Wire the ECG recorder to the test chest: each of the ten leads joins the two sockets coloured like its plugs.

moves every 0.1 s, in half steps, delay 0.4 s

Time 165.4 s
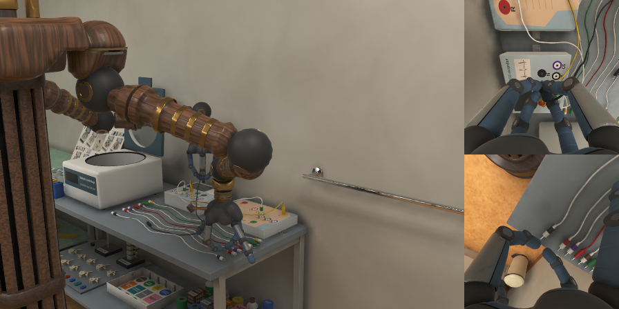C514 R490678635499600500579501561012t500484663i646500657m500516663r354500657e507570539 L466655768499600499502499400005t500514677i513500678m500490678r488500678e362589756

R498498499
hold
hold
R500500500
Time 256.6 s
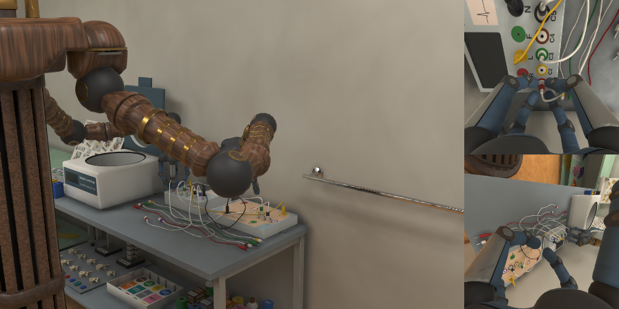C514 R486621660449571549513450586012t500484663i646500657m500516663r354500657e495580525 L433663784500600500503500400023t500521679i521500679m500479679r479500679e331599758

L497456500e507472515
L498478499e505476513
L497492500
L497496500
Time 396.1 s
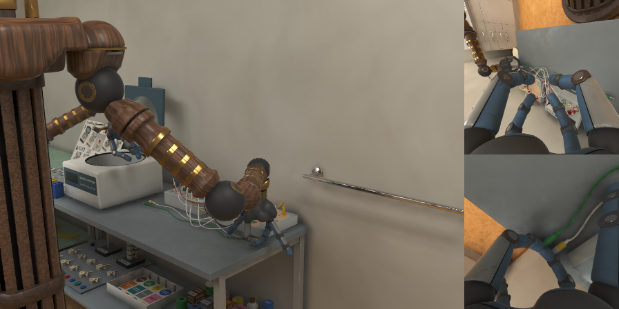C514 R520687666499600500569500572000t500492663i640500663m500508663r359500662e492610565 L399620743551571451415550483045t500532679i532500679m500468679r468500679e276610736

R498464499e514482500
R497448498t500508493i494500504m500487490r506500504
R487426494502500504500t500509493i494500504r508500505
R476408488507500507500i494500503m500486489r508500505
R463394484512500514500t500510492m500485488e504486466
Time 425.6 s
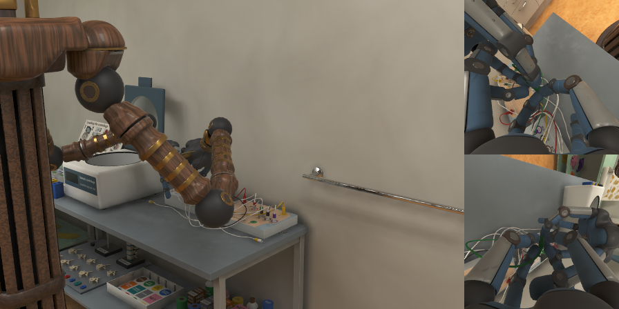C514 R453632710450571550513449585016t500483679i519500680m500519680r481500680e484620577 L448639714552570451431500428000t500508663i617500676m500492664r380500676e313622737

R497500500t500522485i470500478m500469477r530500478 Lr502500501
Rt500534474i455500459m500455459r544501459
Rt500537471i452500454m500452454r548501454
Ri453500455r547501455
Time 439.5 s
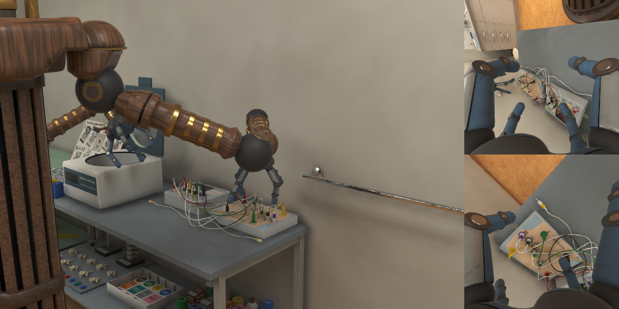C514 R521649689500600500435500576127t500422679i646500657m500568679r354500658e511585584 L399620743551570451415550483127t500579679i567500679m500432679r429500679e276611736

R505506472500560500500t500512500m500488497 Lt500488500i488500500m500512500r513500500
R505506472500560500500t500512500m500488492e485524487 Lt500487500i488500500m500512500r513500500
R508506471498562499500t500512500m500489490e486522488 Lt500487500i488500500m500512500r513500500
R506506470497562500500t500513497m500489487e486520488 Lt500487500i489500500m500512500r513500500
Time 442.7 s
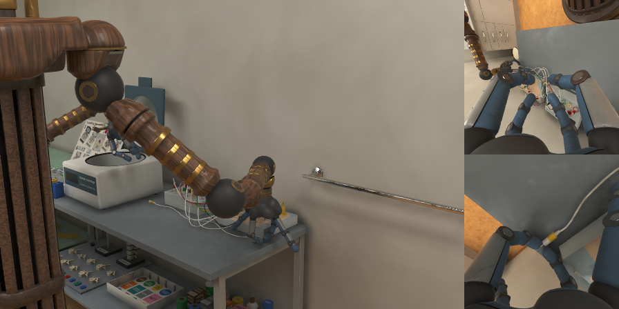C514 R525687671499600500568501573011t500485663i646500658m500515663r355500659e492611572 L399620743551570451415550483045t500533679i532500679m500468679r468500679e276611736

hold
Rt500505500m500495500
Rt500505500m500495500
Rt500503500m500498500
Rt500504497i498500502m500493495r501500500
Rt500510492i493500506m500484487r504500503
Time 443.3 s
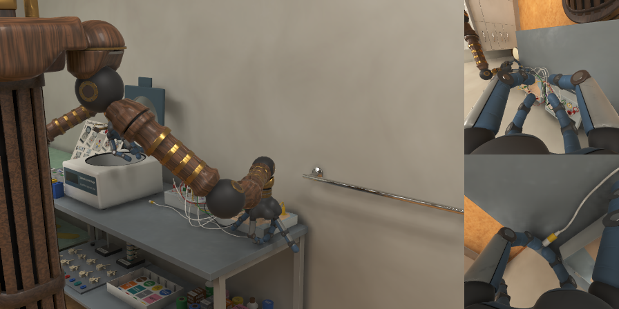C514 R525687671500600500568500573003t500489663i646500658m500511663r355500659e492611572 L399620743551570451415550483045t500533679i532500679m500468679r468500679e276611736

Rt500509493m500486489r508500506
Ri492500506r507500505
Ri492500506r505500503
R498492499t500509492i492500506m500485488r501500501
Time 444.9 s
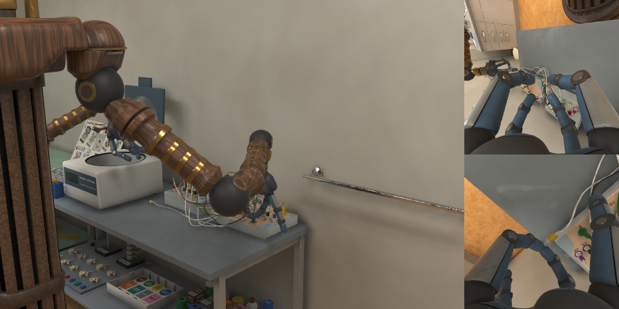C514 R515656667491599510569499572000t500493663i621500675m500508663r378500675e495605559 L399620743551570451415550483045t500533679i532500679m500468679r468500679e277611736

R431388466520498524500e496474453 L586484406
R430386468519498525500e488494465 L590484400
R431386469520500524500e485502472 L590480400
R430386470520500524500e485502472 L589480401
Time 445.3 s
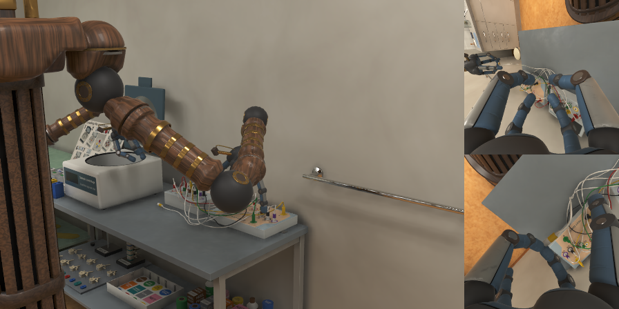C514 R500631661477595523569499572000t500493663i621500676m500508663r383500676e497595545 L409618733551570451415550483045t500533679i532500679m500468679r468500679e284612739

R429388469520500524500e486502478 L589482401
R432392472518500523500e490500483 L590482400
R438402473517498522500e492500487 L590480400
R453430479515498518500e491504491 L591480402
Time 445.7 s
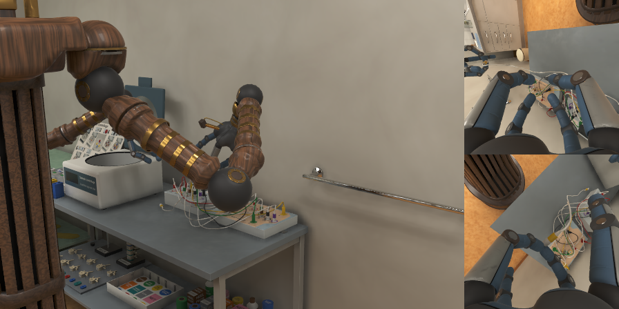C514 R484606654463586536569499572000t500493663i621500676m500508663r384500677e494594537 L429614711550571451415549483045t500532679i532500679m500468679r468500679e304612746

R474468489509498511500 L588482406
R497514498506500509500 L580484414
R518560505 L564486430
R531594507 L541490453
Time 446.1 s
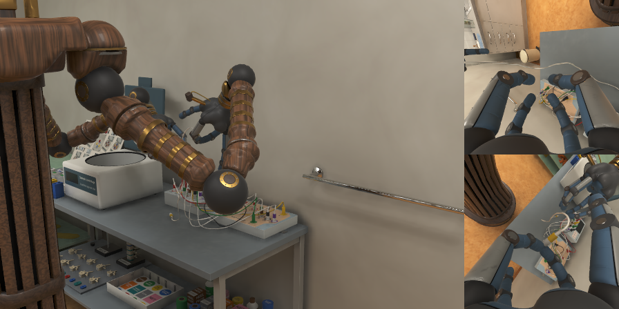C514 R471584648452575546569500572000t500493663i621500676m500508663r384500677e492594533 L449610690550571451414549484045t500532679i532500679m500468679r468500679e329610750

R539614508e445562505 L519494479
R540622509500500497500e446554504 L505496493
R540624509e451548507
R541620507e461540510
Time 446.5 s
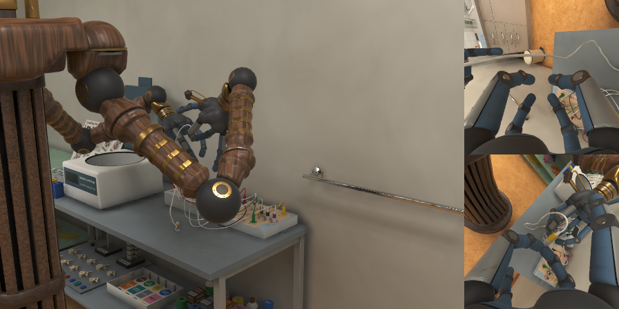C514 R472591648448570549569501572000t500493663i621500676m500508663r384500677e484604533 L466608672550571451414549484045t500532679i532500679m500468679r468500679e349607748

R540612506e470530511
R532590503
R520560502i497499502
R509530501i499500500
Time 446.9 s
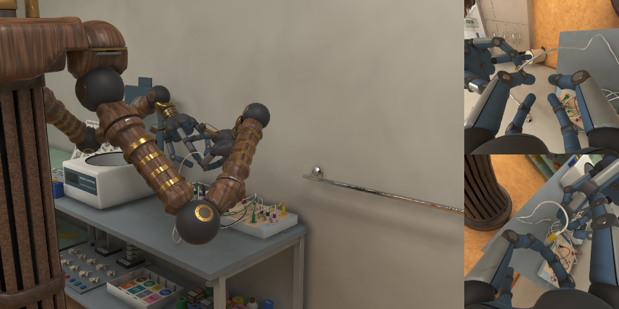C514 R482618650448569549569501573000t500493663i622500675m500508663r384500677e472616534 L467607670551571451415550483045t500532679i532500679m500468679r468500679e350607748

R502510501 L497500500
L502506494
Ri497500501 L510518485e509502494
L522532476e515508489
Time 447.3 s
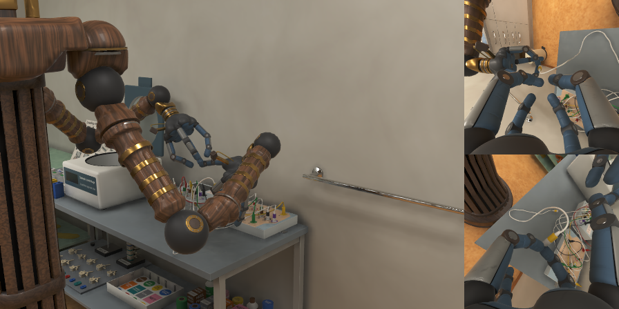C514 R488635651448570549569501572000t500493663i622500675m500508663r384500677e468620535 L468607671551571451415550483045t500532679i533500679m500468679r468500679e350607748

Ri496500502 L532546469e523516477
L538556460e528522471
L541558456e530520467
L539554459e527518468
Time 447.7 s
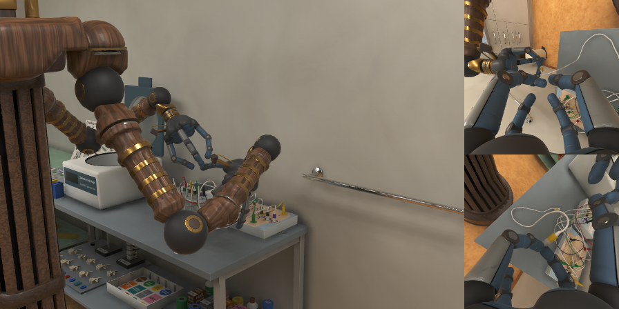C514 R489636651449571549569500572000t500493663i619500676m500508663r384500677e468620535 L470610669551571451415550483045t500532679i533500679m500468679r468500679e352608746

L531546466e522516472
L520534475e515512482
L509518487
L503506495
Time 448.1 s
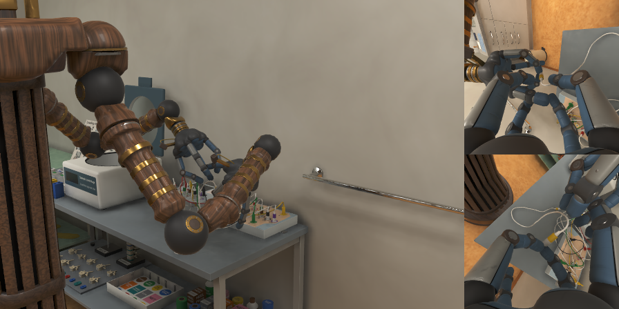C514 R489636651449571549569500572000t500493663i616500677m500508663r384500677e468620535 L479623660551571451415550483045t500532679i533500679m500468679r468500679e358612740

hold
hold
hold
hold
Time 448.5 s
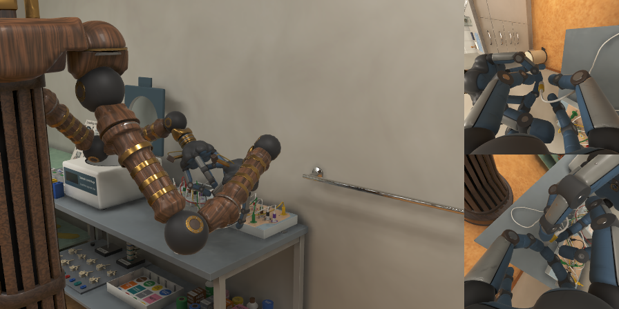C514 R489636651449571549569500572000t500493663i616500677m500508663r384500677e468620535 L484629656551571451415550483045t500532679i533500679m500468679r468500679e361613737

hold
R494498501 L496498502
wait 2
L496498499
hold
Lt500496500i497500500m500502500r503500500
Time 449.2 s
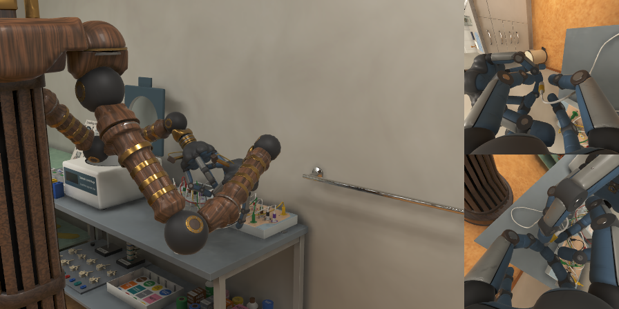C514 R488636651449571549569500572000t500493663i616500677m500508663r384500677e468620535 L484629656551571451415550483045t500532679i533500679m500468679r468500679e361614737

Lt500494500i495500500m500505500r505500500
L496498499501498498500t500494500i495500500r505500500
L494496498t500494500i495500500m500505500r505500500
L494496498501498498500t500494500i495500500m500505500r505500500
L496496499t500494500i495500500m500505500r506500500
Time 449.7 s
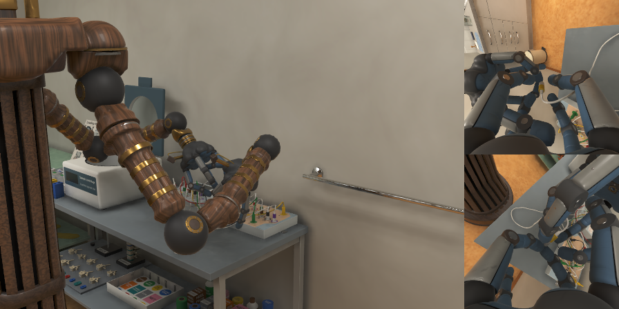C514 R488636651449571549569500572000t500493663i616500677m500508663r384500677e468620535 L483629656551570451415550483040t500529679i530500679m500470679r470500679e360614737

Lt500494500i494500500m500505500r506500500
Lt500494500i494500500m500505500r506500500
Lt500494500i494500500m500505500r506500500
Lt500494500i494500500m500506500r506500500
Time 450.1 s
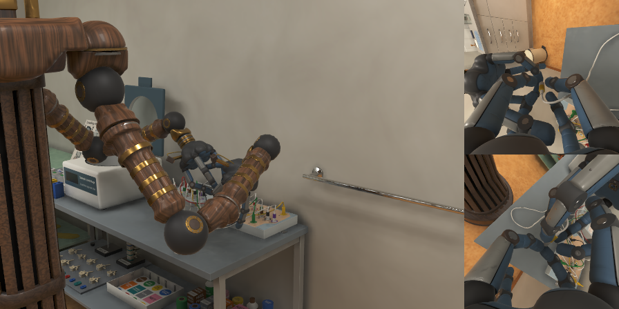C514 R488636651449571549569500572000t500493663i616500677m500508663r384500677e468620535 L483629655553570452416551482026t500521679i524500679m500476679r476500679e360614737

Lt500496499i494500499m500506499r506500499
Lt500499499i494500499m500506499r507500499
Lt500500499i494500500m500506500r502500499
Lt500492496i491500495m500509495r511500494
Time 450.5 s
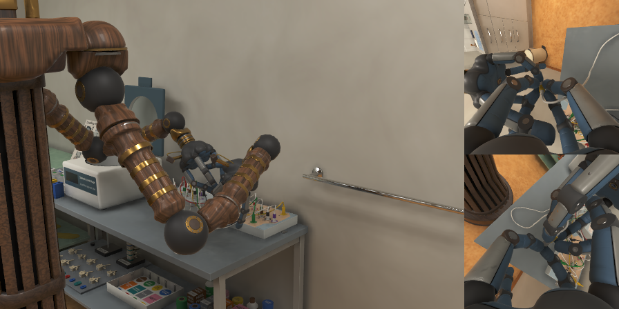C514 R488636651449571549569500572000t500493663i616500677m500508663r384500677e468620535 L483629655553570452416551482014t500514680i518500680m500481679r483500680e360614737

Lt500476486i471500479m500528480r531500478
Lt500470480i463500469m500537470r540499469
hold
Lt500473481i465501471r538500470
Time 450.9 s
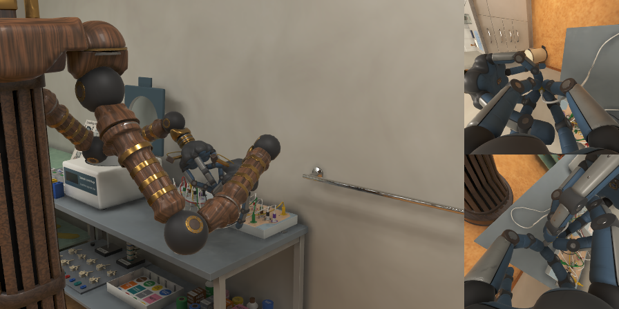C514 R488636651449571549569500572000t500493663i616500677m500508663r384500677e468620535 L483629655553570452416551482009t500514680i513500680m500486680r485500680e360614737

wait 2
Rt500509492m500485487
Rt500501500m500499500 L496498499501500498500
Rt500499500m500501500
Rt500498500m500502500
Rt500497500m500503500
Rt500497500m500504500
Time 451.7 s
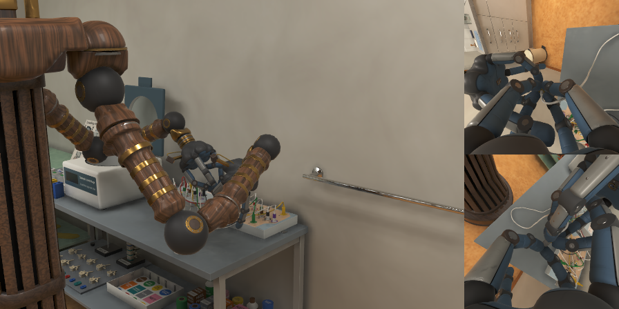C514 R488636651449571549569500572000t500493663i616500677m500508663r384500677e468620535 L483629655553571452416551482006t500512679i512500678m500486678r486500679e360614736

Rt500494500i512500493m500506500r488500494
Ri517500490r483500491 L497498500
Ri520500488r483500490
Ri515500490r484500489
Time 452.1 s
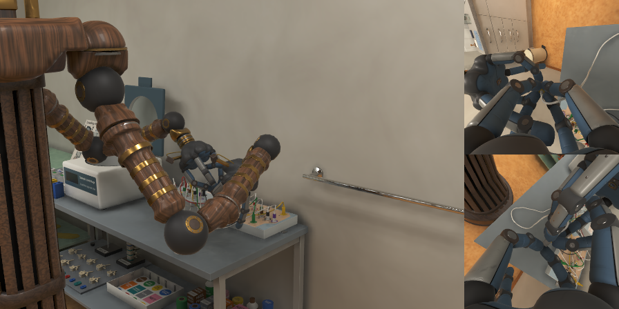C514 R488636651449571549569500572001t500490663i616500677m500510663r384500677e468620535 L483629655553570453416551483006t500512679i512500678m500486678r486500679e360614736

Ri512500491r487500490
Ri505500496r490500492
R498498499i506500495
R500500497i507500494r497500498
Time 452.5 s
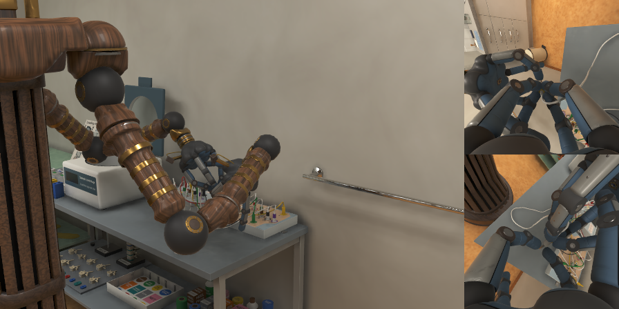C514 R488636651449571549569500572011t500485663i635500666m500515663r367500668e468620535 L483629655553570453416551483006t500512679i512500678m500486678r486500679e360614737

R503504495i508500493r498500499
R507508490i509499492
R514504483i508499492 L491500506
R522492476i503500497 L478498517
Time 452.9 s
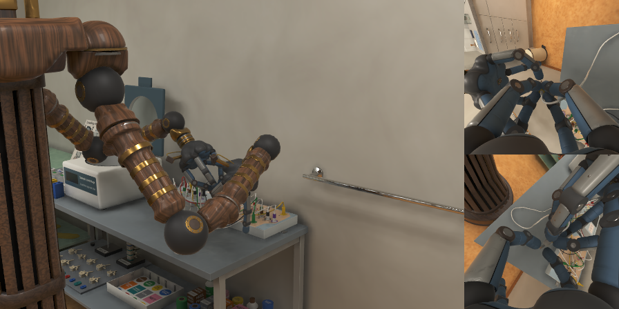C514 R488636651449571549569500572011t500485663i640500663m500516663r355500658e468620535 L483629655553571453416551483006t500512679i512500678m500486678r486500679e360614737

R530478467i499500501 L466498535499496502500
R538472460i497500503e523470482 L454500558501492506500i465501472m499536471r538501470e449504518
R534470465501498498500 L449502584499484512500t500472479i463501469m499539468r540501467e442500523
R519476479502494497500 L449506604499472519500t500468476i459501464m499542463r544501462e444496524
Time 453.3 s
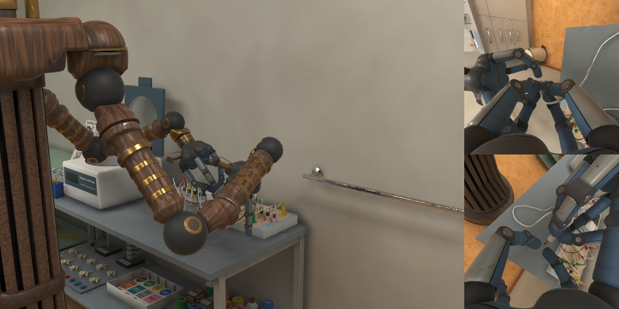C514 R492637648449570549569500572011t500485663i649500655m500516663r355500658e468619534 L482629656553571453416551483006t500512679i512500678m500486678r486500679e358615737

R502480501509486491500 L453510616500464524500t500465473i455501459m499546458r548501457e452492523
R483480525517476483500 L459510625500458527500t499464471i454501456m499547455r549501454e463486525
R467476543524466476500 L460510630502456528500e472482526
R458472556530458472500 L460512630501454530500e479478527
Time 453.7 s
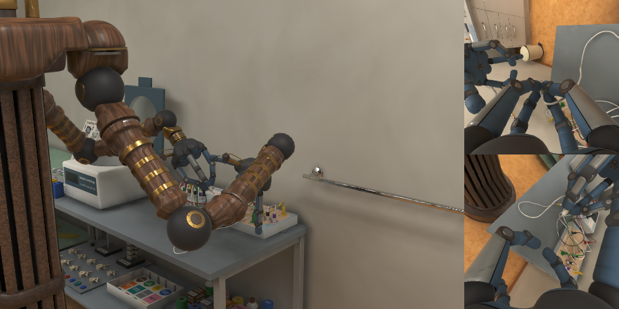C514 R499632641449570549568499573011t500485663i647500657m500516663r355500659e472614530 L472630671553573457415546474006t500512679i512500678m500487678r486500679e344616741

R456470559532456469500 L460510630501454530500e483474527
R458472556532458471500 L460510630503454531500e489470529
R465476546526466477500 L460510630503454531500e495468528
R474484533519476484500 L461510629501454530500t500464470i454500455m500547455r549500453e499466529
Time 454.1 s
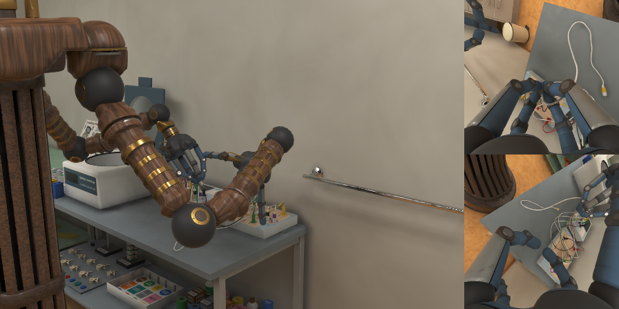C514 R495627647449571548550479584011t500485663i646500657m500516663r355500659e475614535 L463633699549583473420530448005t500511678i512500678m500487678r487500678e336614745

R483490517511486491500 L462510630502454528500e501462530
R491494506 L461510632502454528500e506462529
L461510632501454530500e512460528
L461510629501454530500e519458528
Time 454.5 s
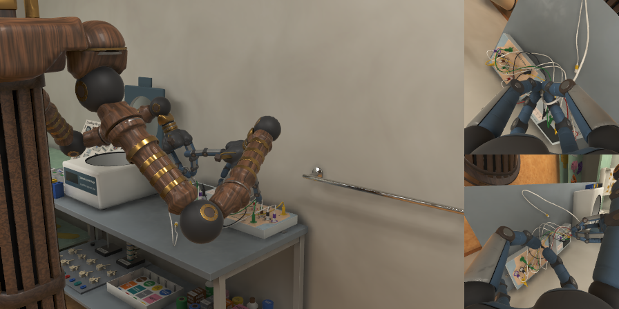C514 R487622659449571548518454587011t500485663i646500657m500516663r355500659e479615541 L454636727535593488438514423005t500511678i512500678m500487678r487500678e333608751

L465514620503458527500e516444536
L470522606503464524500e514440536
L477534582503472517500t500466473i456501459m500545459r547500457e513462519
L484550550502482511500t500471478i461501467m500540467r542500465e512494501
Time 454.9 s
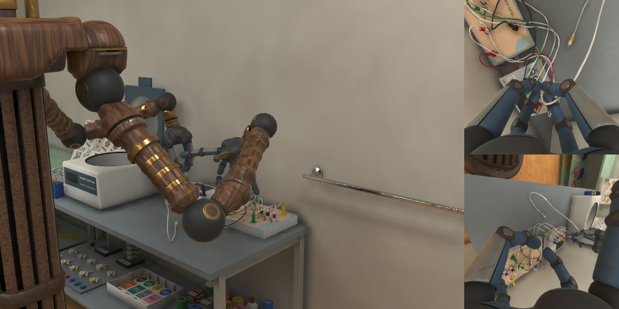C514 R486621660448571549513450586011t500485663i646500657m500516663r355500659e479615542 L445639756517598496466502406005t500511678i512499677m500486678r487500678e334600757

R498498499501500498500 L489558522t500469476i459500464m500542464r544501462e509514491
L497556505502498501500t500466472i455500458m500546458r548501456e504520488
L498542499t500466473i455500459m500545459r547501457
L498524499t500471478i461501467m500540467r542500465
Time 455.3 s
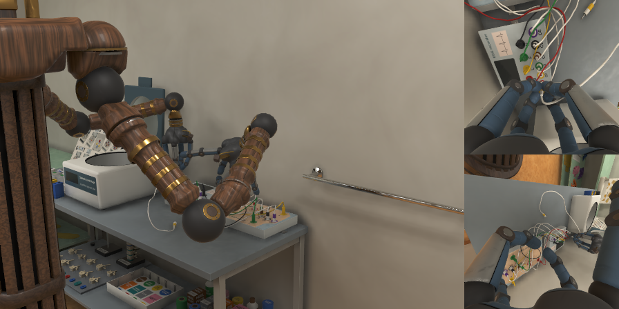C514 R486621660448571549513451586011t500485663i646500657m500516663r355500659e479615541 L439645777502600499490499401005t500511678i512500678m500486678r487499678e336592761

R496500499 L498510499t500474481i465501472m500536472r538500470
L498502499
hold
hold
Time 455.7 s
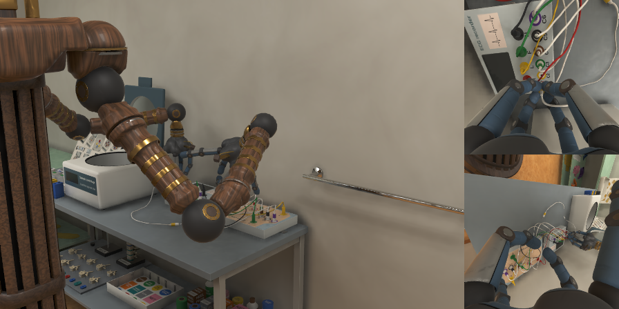C514 R486621660449571549513450586011t500485663i646500657m500516663r355500659e479615541 L438656779500600499492499400005t500511678i512499678m500486678r487500678e336596759

L497500498
L498502496
L498508496
L497514498
L496520499
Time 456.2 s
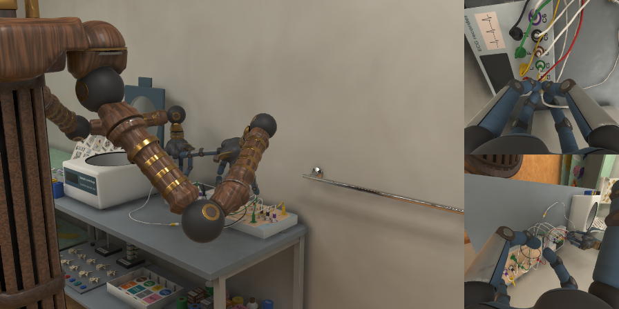C514 R486621660449571549513450586011t500485663i646500657m500516663r355500659e478615541 L439657778500600499492499400006t500512678i512500678m500486678r487500679e336596759

L497524500
L498526499
L498526499
L498526499
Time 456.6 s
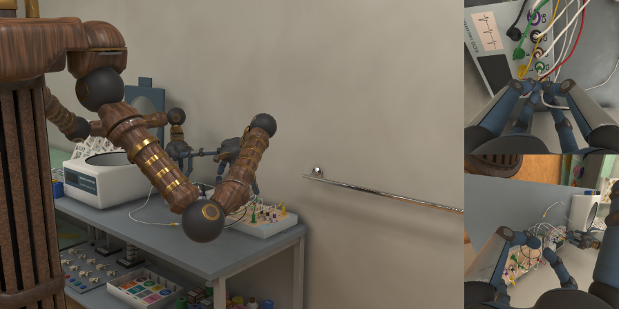C514 R486621660449571549513450586011t500485663i646500657m500516663r355500659e478615541 L438660778500600499492499400006t500512678i512500678m500486678r487500679e336598758

L498530499t500470478i460500467m500540467r542500465e505504496
L498530499t500467474i457500461m500544461r546500459
L498532499500500500500t500464471i453500456m500547456r549500454
L496528499
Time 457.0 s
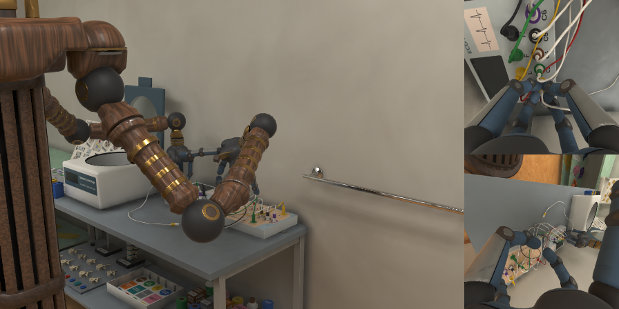C514 R486621660449571549513450586011t500485663i646500657m500516663r355500659e478615541 L439665778500600500492500400006t500511678i512500678m500486678r487500678e336600757

L496530499
hold
hold
L496520499t500468474i457500461m500544461r545501460
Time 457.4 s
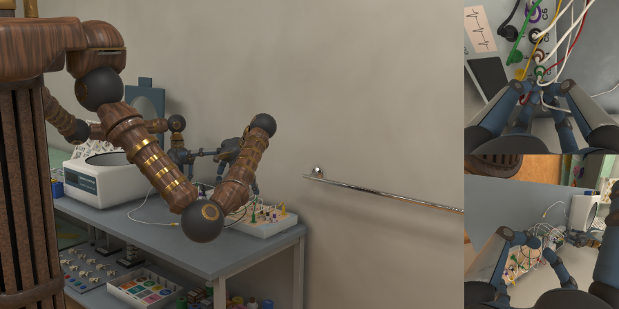C514 R486621660449571549513450586011t500485663i646500657m500516663r355500659e478615542 L439667778501600500492500400005t500511678i512499677m500487678r487499678e336600757

L496512499t500483487i475500481m500526481r527501480
L496506499t500502498i499500497m500502497r502500497
L496500499t500509501i509500501m500493501r492500501
Lt500509501i509500502m500492502r492500501
L497498498t500508502i509500503m500492503r492500502
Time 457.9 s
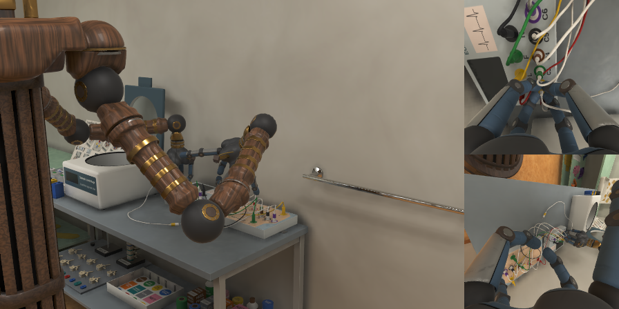C514 R486621660449571549513450586011t500485663i646500657m500516663r355500659e479615542 L439667778500600500492500400006t500512678i512500677m500487678r487500678e336600757

L497496498t500502501i508500503m500497501r494500502
L498490499
L498472499m500501500r497499501
L498450499t500499500e505478513
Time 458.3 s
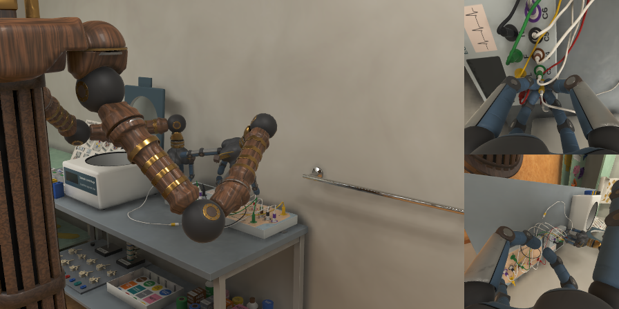C514 R486621660449571549513450586011t500485663i646500657m500516663r355500659e479615541 L439667778500600500492500400023t500522679i519500678m500479679r480500678e336600757

L497426500r499499500e505468521
L497412500i498500500r501499500e507462522
L496416499i497500499r503500500e509464519
L497430500i496500499e511468515
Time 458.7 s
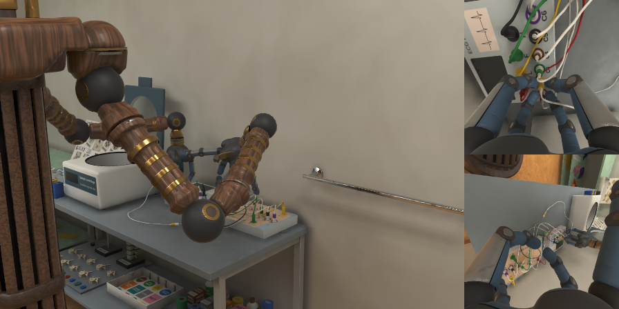C514 R486621660449571549513450586011t500485663i646500657m500516663r355500659e478615541 L439661778500600500492500400023t500521679i524500680m500479679r476500680e336598758

L498454499r502501499e510472514
L498478499e505476513
hold
L497498500
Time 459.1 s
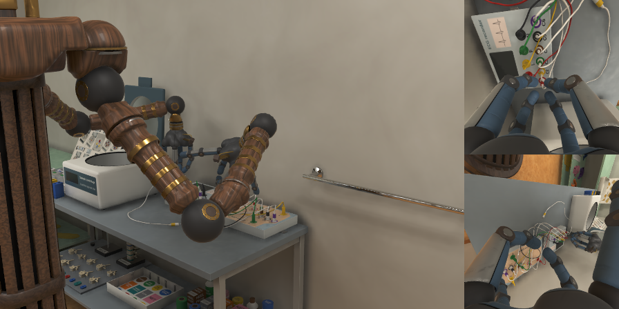C514 R486621660449571549513450586011t500485663i646500657m500516663r355500659e478615541 L438643778501600500492500400022t500521679i522500679m500479679r478500680e336590762

hold
hold
Rt500499500
Rt500488508i495500505m500512508r504500503
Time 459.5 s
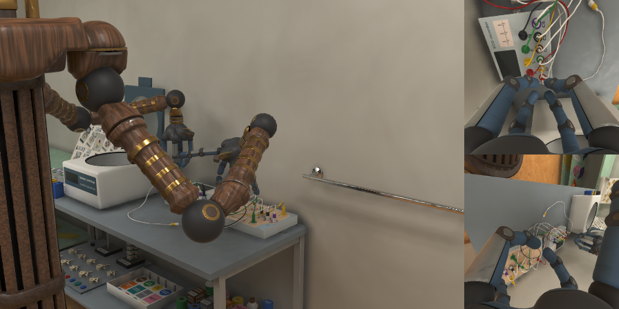C514 R486621660449571549513450586011t500485663i646500657m500516663r355500659e479615541 L438640778500600500492500400022t500521679i521500679m500479679r479500679e336588764

Rt500459519i483500512m500541519r515500511
Rt500430519i472500518m500572519r526500516
Rt500426506i470500516m500576507r525500513
Rt500448496i480500510m499555496r519500507
hold
Rm500510497r503500501
